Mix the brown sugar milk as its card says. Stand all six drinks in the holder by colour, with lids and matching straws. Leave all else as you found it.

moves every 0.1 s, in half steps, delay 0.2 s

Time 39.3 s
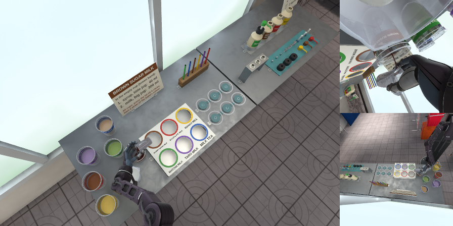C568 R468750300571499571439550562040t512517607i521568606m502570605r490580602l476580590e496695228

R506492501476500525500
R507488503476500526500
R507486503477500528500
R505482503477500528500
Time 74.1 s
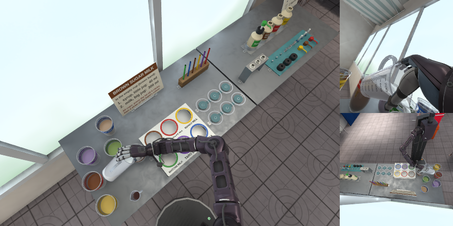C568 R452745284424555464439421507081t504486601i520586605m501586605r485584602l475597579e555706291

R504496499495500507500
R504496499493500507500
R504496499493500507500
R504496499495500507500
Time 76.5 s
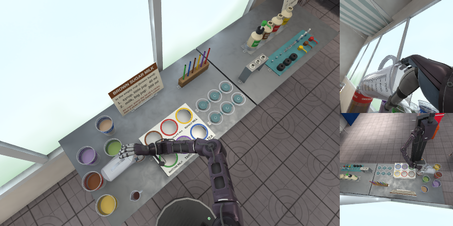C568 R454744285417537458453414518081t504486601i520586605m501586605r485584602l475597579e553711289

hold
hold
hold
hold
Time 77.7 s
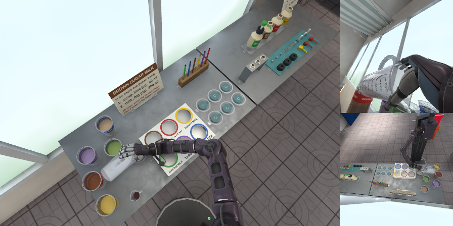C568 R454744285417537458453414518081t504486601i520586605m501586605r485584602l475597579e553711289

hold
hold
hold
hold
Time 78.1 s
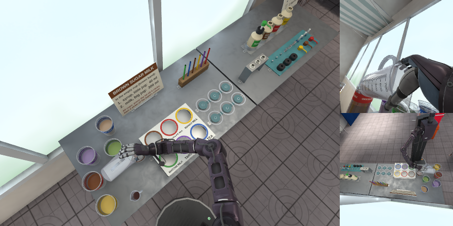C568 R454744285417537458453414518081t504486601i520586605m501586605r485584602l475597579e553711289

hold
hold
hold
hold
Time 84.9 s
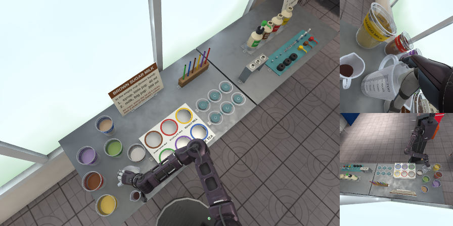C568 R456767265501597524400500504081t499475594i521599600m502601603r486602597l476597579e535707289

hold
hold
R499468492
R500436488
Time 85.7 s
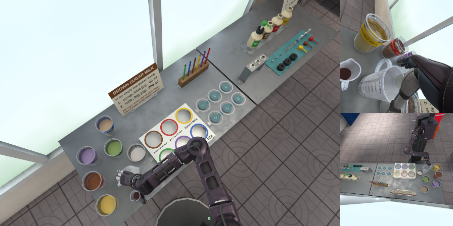C568 R456756263500597524400499504081t499475594i519599600m503600603r488600598l476597579e535703290

hold
hold
hold
hold
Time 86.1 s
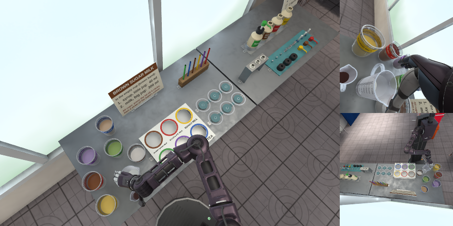C568 R456748262500597524400499504081t500479597i519599600m503600603r488600598l476597579e534699291

hold
hold
R507506541492502501500t512502502i499499500m500498498r501498499l500498501
R513512585484502501500e564484517
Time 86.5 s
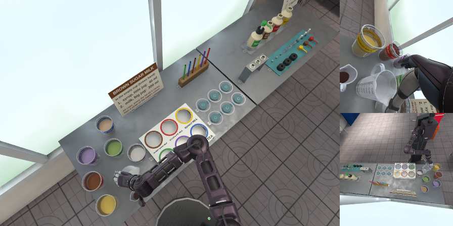C568 R456748262501597524400500504081t501479597i519599600m503600603r489600598l476597579e534699291

R520516612478504502500m500499498e574478518
R520514614476504502500i500500499l499502499
R519514610476502500500
R516512603480502501500
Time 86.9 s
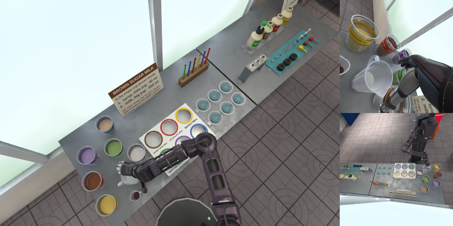C568 R459750275501599515400500505081t512481599i518597600m503598602r490598597l477593582e543697293

R509508565488502502500
R504504526
R500500500
R499498494500500500500l500499500
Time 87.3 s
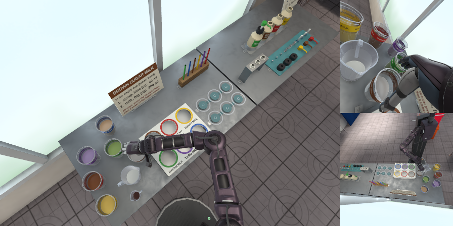C568 R462753295500600501400500507081t512481599i518597599m503598601r490598597l476596580e550695294

hold
hold
R501526496
R501550494l501499501
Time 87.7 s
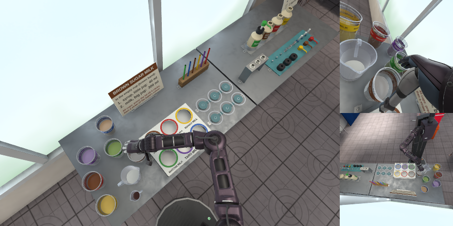C568 R462753295500600500400500507081t513481599i518597599m503598601r490598597l476595580e550695294

R501556494
R501540496
R502520498l500501500
hold
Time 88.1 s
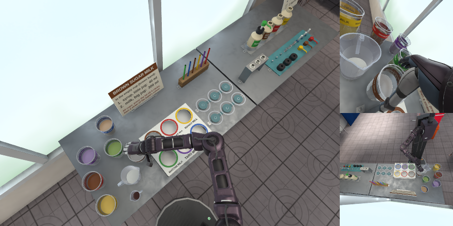C568 R462761295500600500400500507081t513481599i518597599m503598601r490598597l477594581e549698293

hold
R499500496
hold
Rt496501501m500491502r500491503
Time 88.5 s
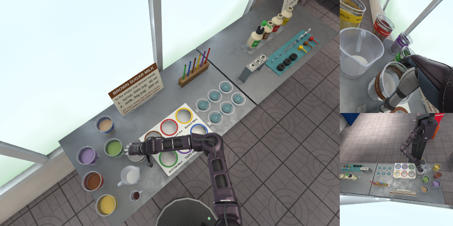C568 R462764295500600500400500507081t513481599i518597599m503598601r490598597l477595580e549700293

Rt497510504r499491503
Rt498509504m499490502r497491503
Rt501514504m499491501r498490502
Rt502520505m500491501r499490502
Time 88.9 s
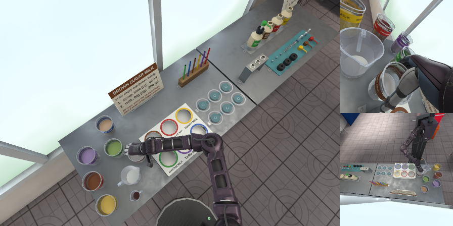C568 R462764295500600500400500507081t510483600i518597599m503592603r489592599l477595581e549700293

Rt500523504m500490501r500490502
Rt499521504r500490501
Rt498521503
hold
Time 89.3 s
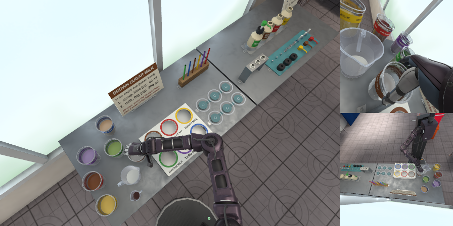C568 R462764295500600500400500507081t512492604i518597599m502589603r487587601l476595581e549700293

Rt499520503
hold
hold
R500488498
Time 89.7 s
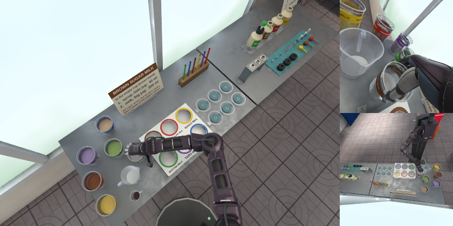C568 R462763295500600500400500507081t512495605i518597599m501590603r486587601l476595581e549700293

R500470498
R500438498500498500500
R500412498e510460508
R504394501500500500500e518450509
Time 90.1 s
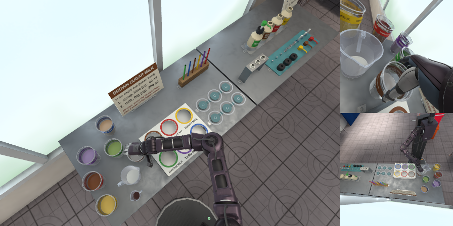C568 R462761295500600500400500507081t513495605i518597599m501590603r486587600l476595581e549699293

R512398510500502500500
R532424531500504500500
R550456552500506500500
R563486568500508500500
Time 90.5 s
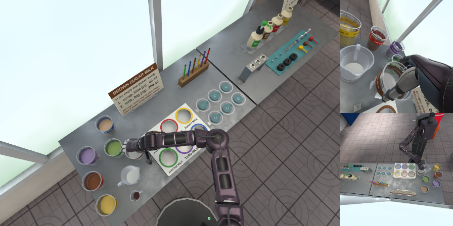C568 R463743296500600500400500507081t513495605i518597599m501590603r486587600l476595581e552690295

R565506570500508500500
R565518570500508500500
R560518565502506500500
R538510542502504500500
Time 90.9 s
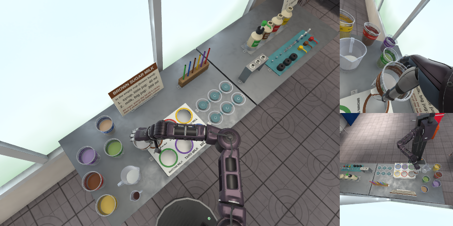C568 R474739308500600499401500512081t513496605i518597599m501590603r486587600l476595581e562688294

R515500514
hold
R499496494
hold
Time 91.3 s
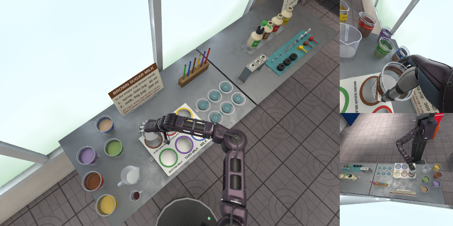C568 R482742318500600500401500515081t513496605i518597599m501590603r486587600l476595581e567689294

hold
hold
R502496498
hold
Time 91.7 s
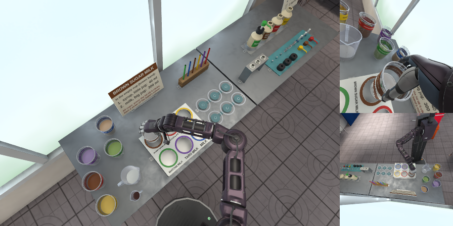C568 R482742318500600500401500515081t513496605i518597599m501590603r486587600l476595581e567689294

hold
hold
hold
hold
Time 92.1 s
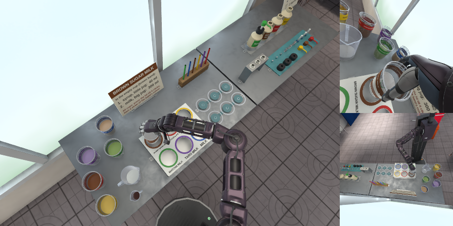C568 R482742318500600500401500515081t513496605i518597599m501590603r486587600l476595581e567689294

hold
hold
hold
R505514491
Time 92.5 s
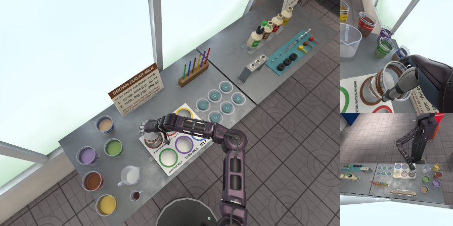C568 R482742318500600500401500515081t513496605i518597599m501590603r486587600l476595581e567689294

R507532484500502500500
R506550487
R503558493e494514499
R499562496e488516500
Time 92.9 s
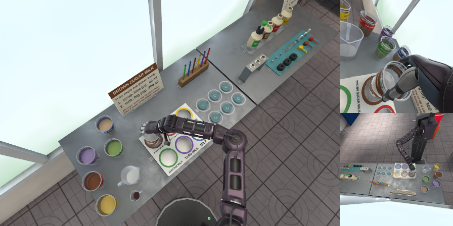C568 R483745317500600500401500515081t513496605i518597599m501590603r486587600l476595581e568690293

R500558498e486516500
R499548496
R501530496
R501512496
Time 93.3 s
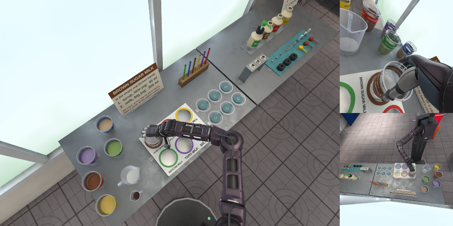C568 R483758316500600500401500516081t513496605i518597599m501590603r486587600l476595581e566693293

hold
hold
hold
R500498498
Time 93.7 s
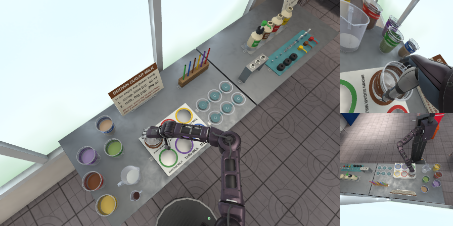C568 R483762316500600500401500516081t513496605i518597599m501590603r486587600l476595581e565695293

hold
hold
R499500496t498509502m501494501r501495501
Rt500499500m500500501r500500501l500499500
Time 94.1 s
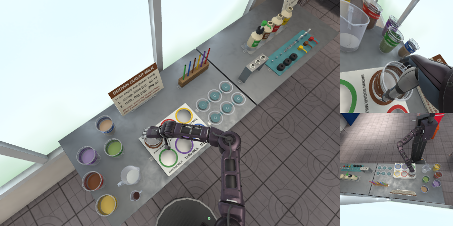C568 R483762316500600500401500516081t513496605i518597599m501590603r486587600l476595581e565695293

Rt500498499i500502499m500502499r500502500l500502499
R500494498t500497499i500503498m500503498r500503500l500503497
R500464498t500498499i500500499l501503498
R495434493t500499499i500498501
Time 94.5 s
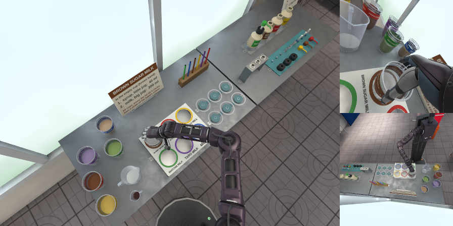C568 R483762316500600500401500516081t513492604i518598599m501592603r486589601l475594581e565695293

R466438469500502500500l501501499
R434462445500504500500t500495497m501502499r501508497
R411486430500506500500t500493497r502508496
R404498425502506500500t499492497m502503500r502506497l500501499
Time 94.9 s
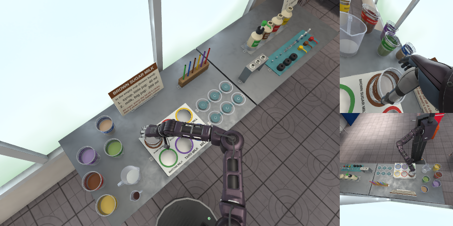C568 R481753314500600500401500516081t513491603i518597599m501594601r487591600l476598578e565692294

R405502423502506500500l500499500e419508500
R408502425500506500500m501502500r501500500
R408500425500506500500t500498499
R408502425500506500500
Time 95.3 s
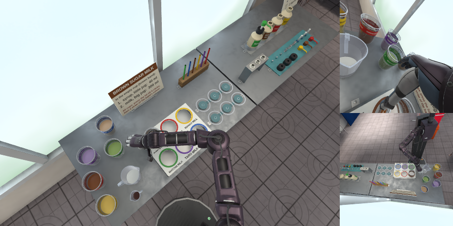C568 R463752300501600500402501520081t513483600i518597600m503597601r489598597l476596580e551694294

R407502423500506502500
R407502423500506502500
R410502424500506502500
R408502425500506500500e402506452
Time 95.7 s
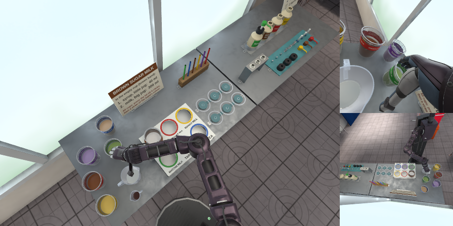C568 R444752285501600500403501524081t513482599i518597600m503598601r489598597l477594582e532697291

R408502425500506500500
R407500423502506502500
R409502422502506502500
R414502428500506500500
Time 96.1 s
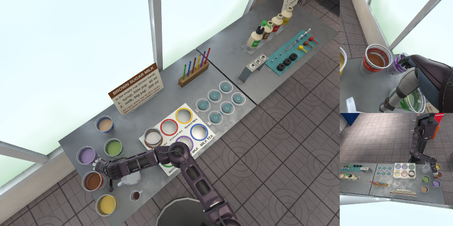C568 R425753271501600499404501528081t513482599i518597600m503598601r489598597l477594582e512699281

R445500453500504500500
R478498479
hold
R502498502500500502500
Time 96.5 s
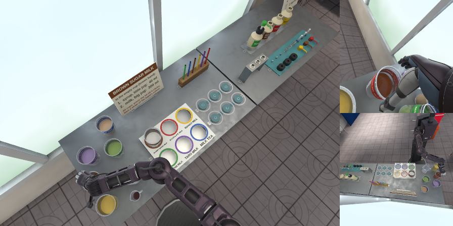C568 R409753257501600500405501532081t513482599i518597600m503598601r489598597l477594582e496700267

hold
R500514500
R499540504500500502500
R499554506
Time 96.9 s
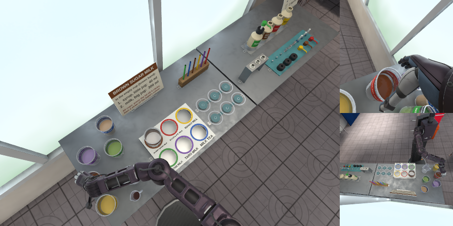C568 R409753257500600500405500532081t513482599i518597600m503598601r489598597l477594582e496700266

R501550504e498520488
R500530500
R502514498
hold
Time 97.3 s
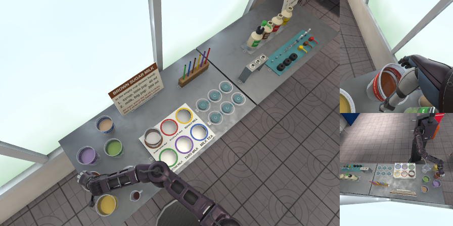C568 R408762259500600500405500532081t513482599i518597600m503598601r489598597l477594582e496705264

hold
hold
R500498498t496502501m500492502r500491503
Rt496510504m500491502r499491503
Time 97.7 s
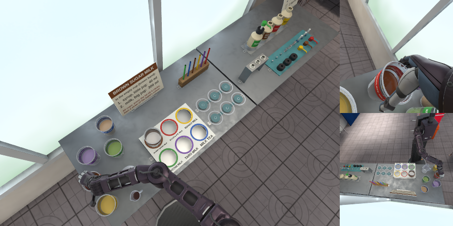C568 R408764259499600500405499532081t513482599i518597600m503598601r489598597l477594582e496705264

Rt497508503m499490502r498491503
Rt500512504m500492502r498490502
Rt502519505m500492501r499490502
Rt501518505m500491501r500490502
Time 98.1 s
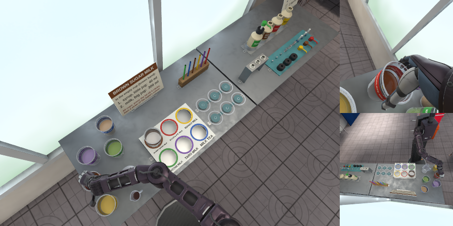C568 R408764259499600500405499532081t509486601i518597600m503590603r488590600l477594582e496705264

Rt499516504m500490501r500490501
Rt497514503
Rt496514503r500491501
hold
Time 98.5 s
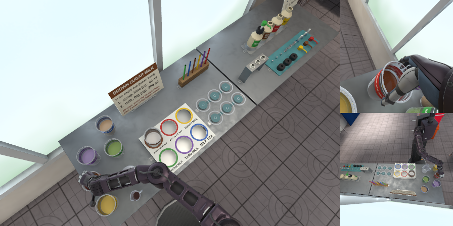C568 R408764258500600500405500532081t512490603i518597600m502589603r487585601l476594582e496705264

hold
R502482498
R502460498
R500422498
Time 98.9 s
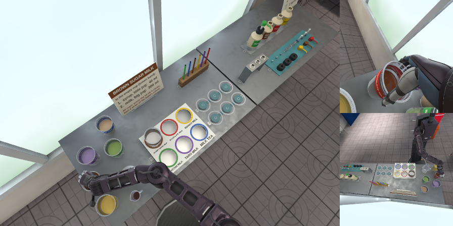C568 R408764259499600500405499532081t511490603i518597600m502589603r487585601l476594581e496705264

R502394498
R506376499
R513378506500502500500e507434527
R523384516500506500500e518436531
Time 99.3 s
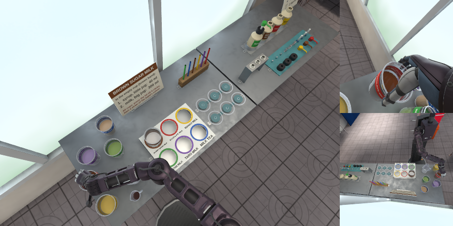C568 R408751259499600500405499533081t511490603i518597600m502588604r487584601l476594581e496699267

R537394528500510500500e527442536
R554408541500514500500e542452543
R570426553500518500500e556450551
R580448563502522498500
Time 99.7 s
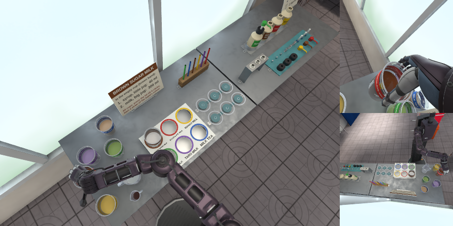C568 R412729262499600500407499536081t511490603i518597600m502588604r487584601l476594581e500687274

R587466568500522498500e578448549
R589480570500522498500e583444544
R590484572500524500500e584454538
R589486570500524498500e581480533
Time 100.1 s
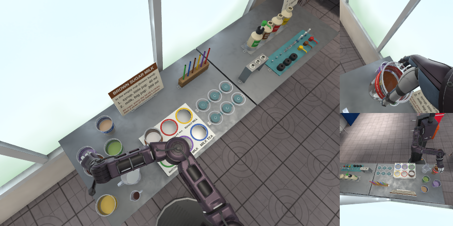C568 R427718274499600500413499548081t511490603i518597600m502588604r487584601l476595581e513678284

R587488570500524498500e580482527
R588488572502524500500e583482522
R589488570502524500500e584486518
R591486569500522498500e584496514
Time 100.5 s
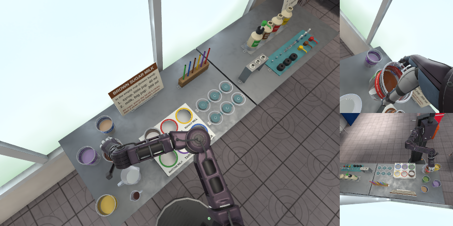C568 R445715289499600500422500562081t511490603i518597600m502588604r487584601l476595581e530672291

R589486570500522498500e583502510
R589486570500524498500e580508506
R587486570502524500500e571506502
R587488570502524500500e571504498
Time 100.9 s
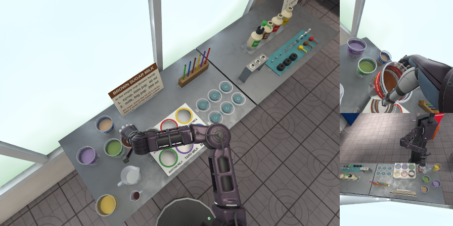C568 R463714304499600500433500574081t511490603i518597600m502588604r487584601l476595581e548671294

R589490570502524500500
R589496568500524498500
R587506568500522498500
R580528565500520498500
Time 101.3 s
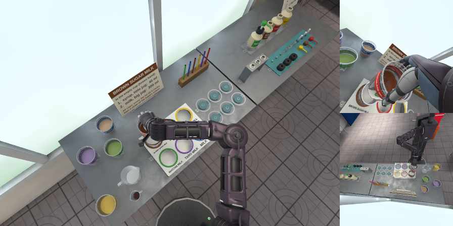C568 R481712319499600500446499584081t511490603i518597600m502588604r487584601l476595581e562672294

R573550556502518500500
R556576543502516500500
R537594528502512500500
R521606515
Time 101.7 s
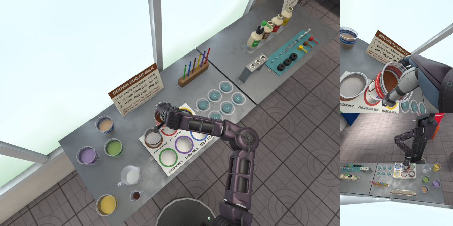C568 R498718333500600500459500591081t511490603i518597600m502588604r487584601l476595581e573676292

R509602505
R502566498500500500500
R501524496
R501498496
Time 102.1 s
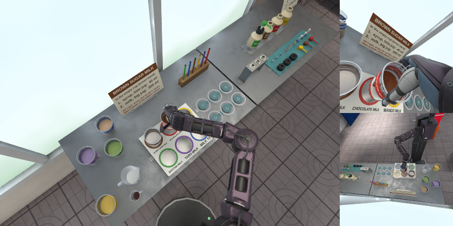C568 R503739338500600500464500593081t511490603i518597600m502588604r487584601l476595581e575682292

hold
hold
hold
hold
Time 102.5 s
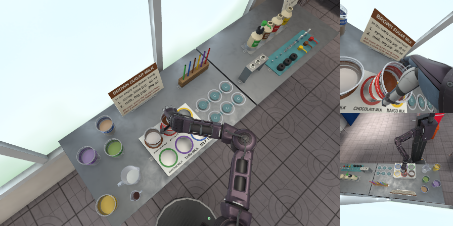C568 R503742338500600500464500593081t511490603i518597600m502588604r487584601l476595581e574683292

R497494496
hold
hold
hold
